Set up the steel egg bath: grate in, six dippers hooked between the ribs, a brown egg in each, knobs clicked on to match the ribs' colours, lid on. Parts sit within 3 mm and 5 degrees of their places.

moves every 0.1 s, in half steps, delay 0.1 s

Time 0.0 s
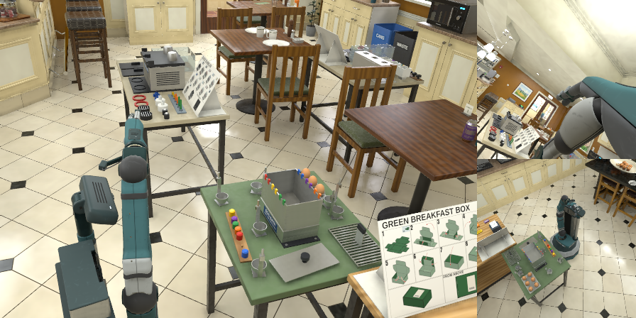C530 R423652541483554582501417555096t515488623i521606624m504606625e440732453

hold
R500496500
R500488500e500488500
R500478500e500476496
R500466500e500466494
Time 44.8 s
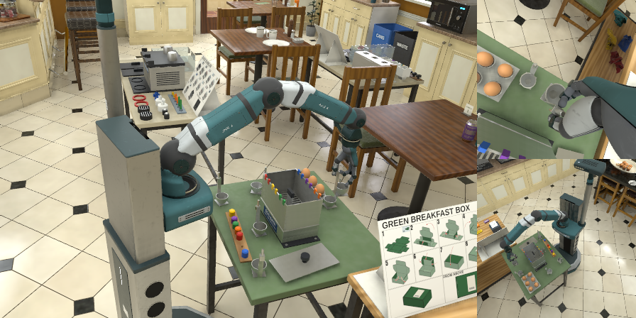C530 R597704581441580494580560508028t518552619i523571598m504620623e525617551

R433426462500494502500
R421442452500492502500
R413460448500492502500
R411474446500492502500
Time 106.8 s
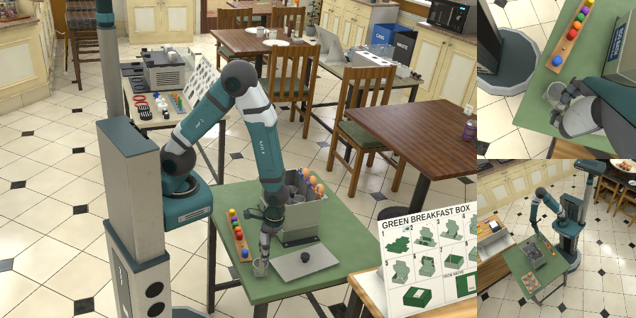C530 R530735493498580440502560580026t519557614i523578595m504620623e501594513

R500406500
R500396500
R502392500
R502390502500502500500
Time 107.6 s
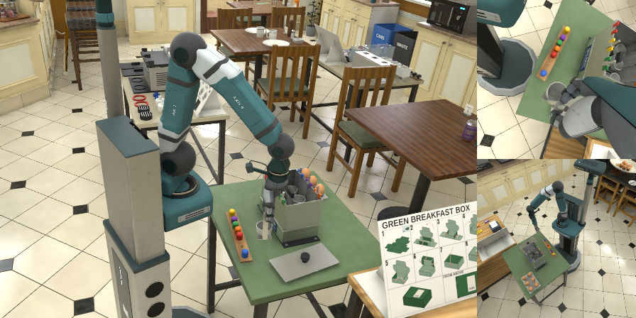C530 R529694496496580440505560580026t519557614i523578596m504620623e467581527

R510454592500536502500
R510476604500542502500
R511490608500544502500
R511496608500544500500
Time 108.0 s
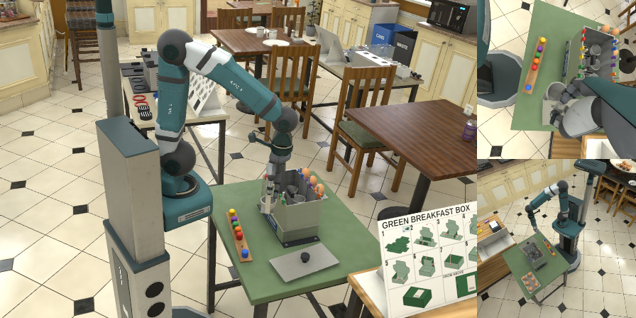C530 R530683513482580443524560576026t519557614i523578596m504620623e460580529

R511498610500546500500
R511496610500548500500
R511496608500548500500
R511496608500550500500
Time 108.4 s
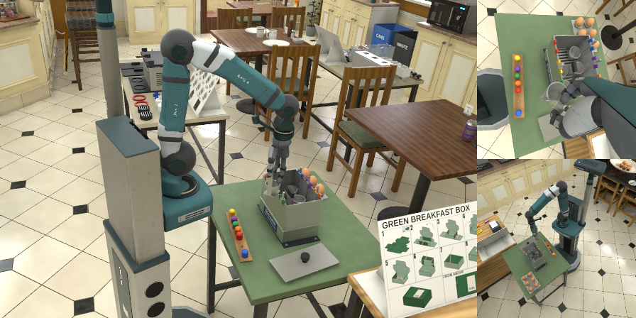C530 R531681536464580451546561565026t519557614i523578596m504620623e462580530

R509498608500552500500
R509498608498552500500
R509496608498554500500
R510500606500554500500
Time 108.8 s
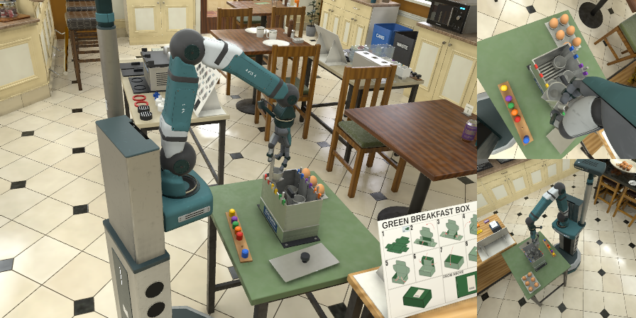C530 R532681556450579464564561547026t519557614i523578596m504620623e468581533

R508516592500548498500
R506536574500540498500
R505546544500524498500
R502546518500510500500
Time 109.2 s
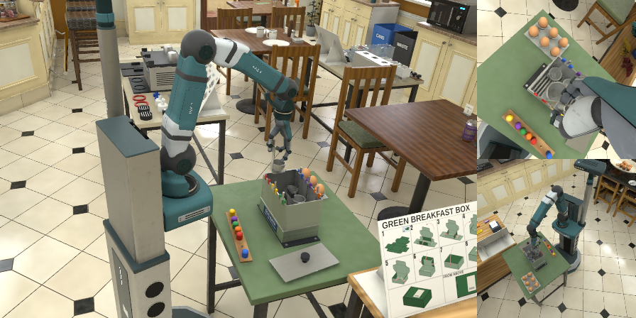C530 R533683579440579484576562519026t519557614i523578596m504620623e475583539

R500530504500504500500
hold
hold
hold
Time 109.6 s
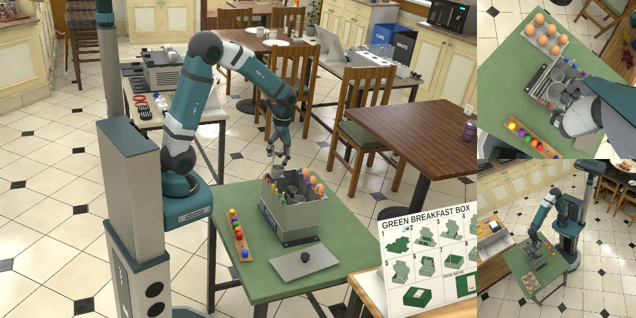C530 R533690581439578487577562515026t519557614i523578596m504620623e479584542

R498502500504496494500
R494508500506494492500
R492528500504496492500
R496550500502498496500
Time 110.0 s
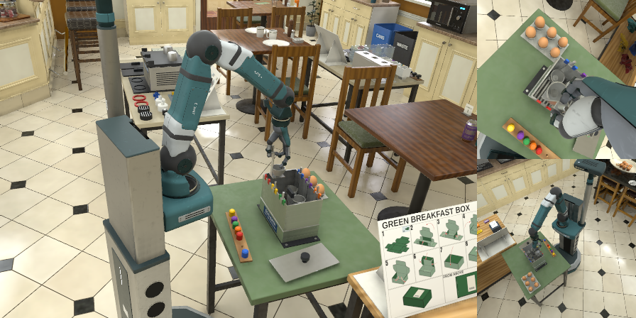C530 R533690581442580487578560517026t519557614i523578596m504620623e477583541

R496566498502498498500
R494570496
R492566494
R494560494
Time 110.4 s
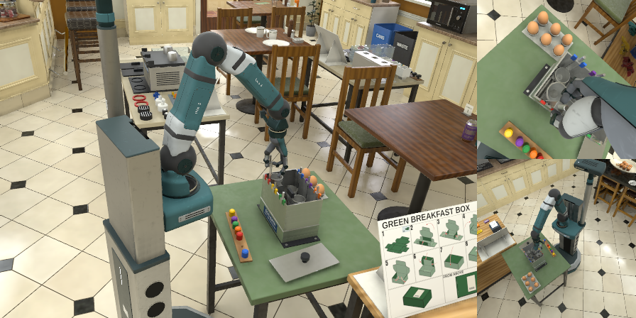C530 R532703581444582487579557520026t519557614i523578596m504620623e482585544

R498550496
R500540498
R502532500
R502528500
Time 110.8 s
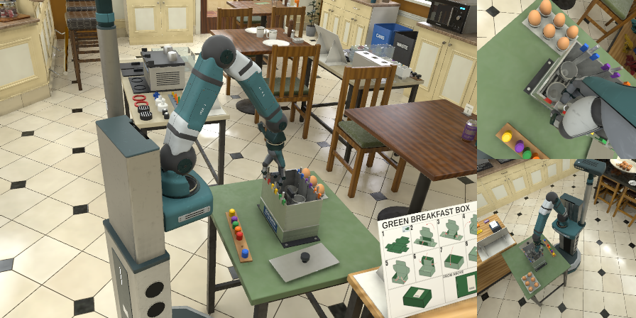C530 R531713580444582487579557520026t519557614i523578596m504620623e488588547

R500518500
R500506500
hold
hold
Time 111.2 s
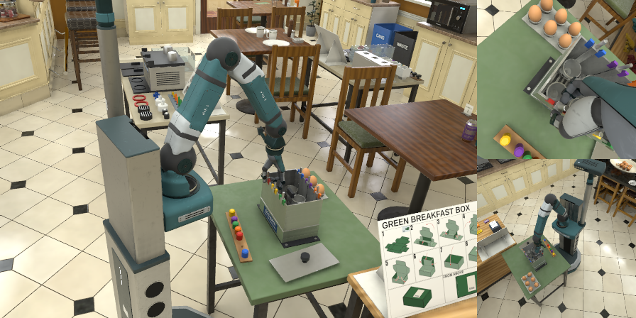C530 R531718580444582488580557520026t519557614i523578596m504620623e491589549

R500498500500500500500
hold
R500500500500498500500
R502502500500496500500
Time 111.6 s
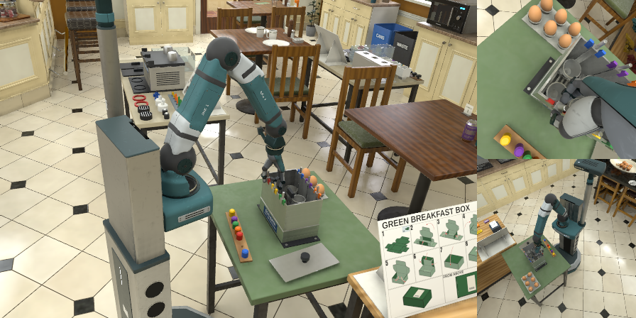C530 R531718580444582488580557520026t519557614i523578596m504620623e491589549

R502504500
R502506500500498500500
hold
hold
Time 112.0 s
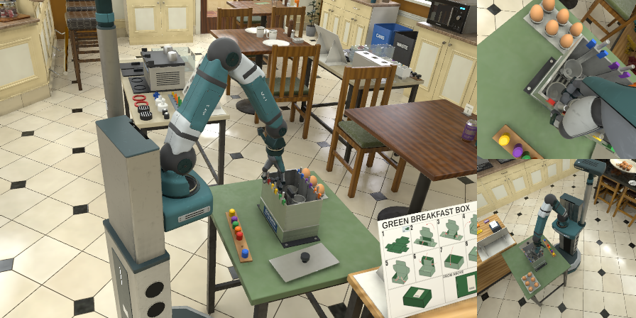C530 R532719580444582486579557521026t519557614i523578596m504620623e492590550

hold
Rt498493504i500499500
Rt499492504
Rt500492504
Rt499492504i500501500
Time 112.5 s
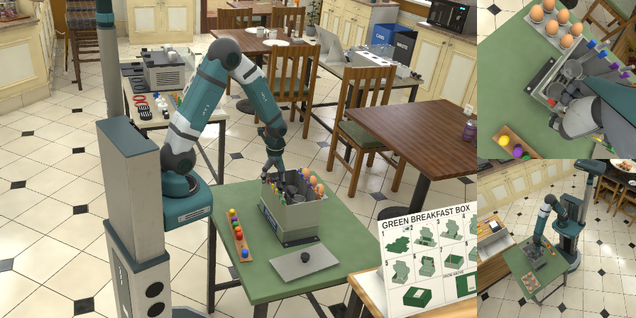C530 R532719580444582486579557521032t518552618i523577596m504620623e492590550

Rt499492503
Rt498492503
Rt498493502
Rt498493502
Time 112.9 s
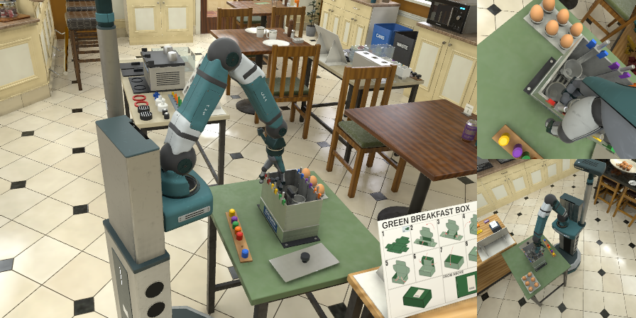C530 R532719580444582486579557521041t517542621i523578596m504620623e492590550

hold
hold
R502494500t499496502
R504486502
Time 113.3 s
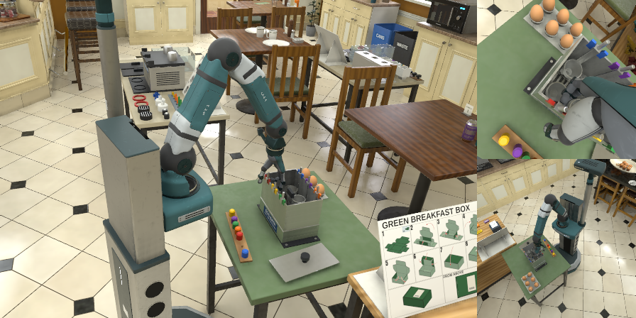C530 R532719580444582486579557521047t516537623i523578596m504620623e492590550

R502472500
R500458500
R500448500
R500446500
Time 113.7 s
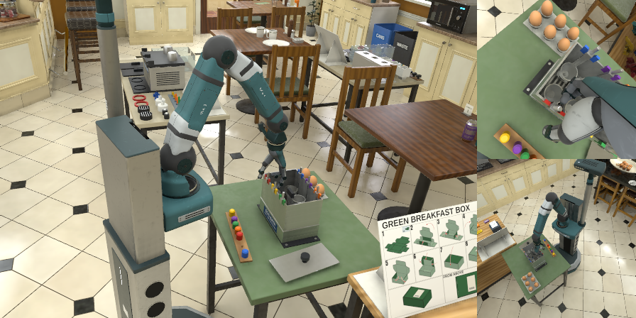C530 R532712581445582486579557521050t515534625i523578596m504620623e489588547

R500444500
R500444500
R500442500
R500444500
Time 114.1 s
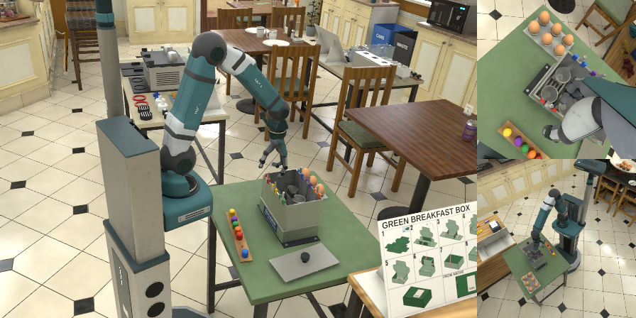C530 R532702580445582486579557521050t515534625i523578596m504620623e481585543

R500450500
R502460500
R502476500
hold
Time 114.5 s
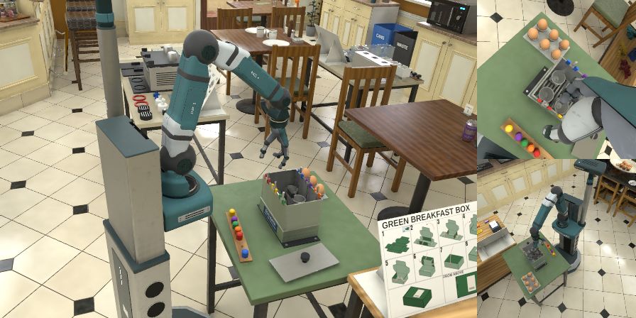C530 R532691580445582486579557521050t515534625i523578596m504620623e476583540

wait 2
Rt500499500i500500503m500499500
Rt500490502i498504516m500482502
Rt500473502i496515526m500448494
Rt500462499i493524522m501430465
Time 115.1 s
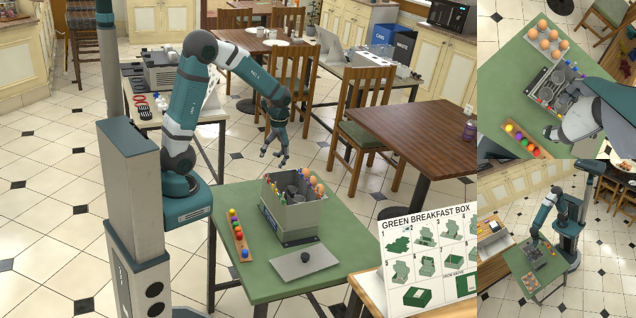C530 R532690580444582486579557521050t515531625i523579602m504615624e475583540

Rt500465496i494518511m502448455
hold
Ri499503500m501495486
Rm501498493
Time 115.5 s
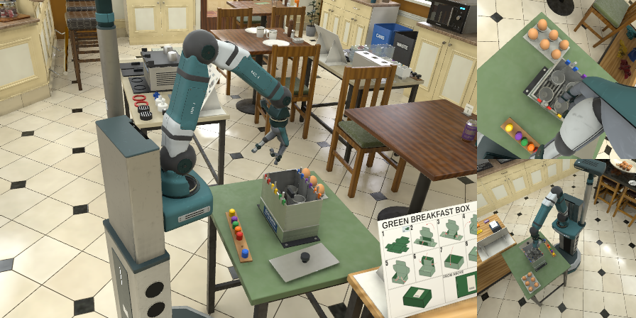C530 R532690580444582486579557521067t515492624i516603624m506545583e475583540

Rm500500494
hold
Rm500500498
hold
